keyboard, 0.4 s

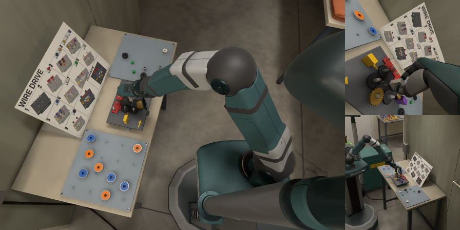R -143 846 451, 7 95 31, -98 1 20, 3, tips 15 33 125, 16 58 126, 7 44 69. Base. Camera 1827, 4 92 39, 100 -5 0

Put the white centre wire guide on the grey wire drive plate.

> a1 f15 s7 q1 x3
